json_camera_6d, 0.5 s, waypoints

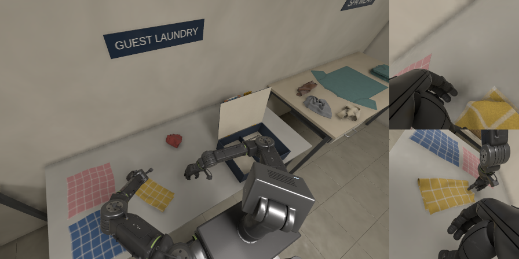R -11 276 1010, 6 63 77, -100 7 2, 24, tips 13 21 105, 17 58 105, 4 57 106, -11 58 102, -23 59 91. L -367 319 1124, -2 65 76, 81 45 -36, 55, tips 13 -7 106, 18 -75 106, 2 -75 106, -12 -74 103, -24 -73 92. Base. Camera 1116, 5 -64 -77
{"right": {"position": [-0.011, 0.276, 1.010], "rotation": [0.044, 0.771, -0.636, -0.997, 0.073, 0.020], "gripper": 0.024, "thumb": [0.013, 0.021, 0.105], "index": [0.017, 0.058, 0.105], "middle": [0.004, 0.057, 0.106], "ring": [-0.011, 0.058, 0.102], "little": [-0.023, 0.059, 0.091]}, "left": {"position": [-0.367, 0.319, 1.124], "rotation": [0.580, -0.610, 0.539, 0.814, 0.453, -0.364], "gripper": 0.055, "thumb": [0.013, -0.007, 0.106], "index": [0.018, -0.075, 0.106], "middle": [0.002, -0.075, 0.106], "ring": [-0.012, -0.074, 0.103], "little": [-0.024, -0.073, 0.092]}, "base": [0.000, 0.000, 0.000]}

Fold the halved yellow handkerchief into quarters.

{"right": {"position": [-0.011, 0.276, 1.010], "rotation": [0.044, 0.771, -0.636, -0.997, 0.073, 0.020], "gripper": 0.024, "thumb": [0.013, 0.020, 0.104], "index": [0.017, 0.058, 0.105], "middle": [0.004, 0.057, 0.106], "ring": [-0.010, 0.058, 0.102], "little": [-0.023, 0.059, 0.091]}, "left": {"position": [-0.350, 0.312, 1.097], "rotation": [0.580, -0.612, 0.538, 0.814, 0.470, -0.342], "gripper": 0.066, "thumb": [0.013, 0.000, 0.104], "index": [0.018, -0.078, 0.105], "middle": [0.003, -0.079, 0.105], "ring": [-0.010, -0.078, 0.103], "little": [-0.023, -0.079, 0.090]}, "base": [0.000, 0.000, 0.000]}
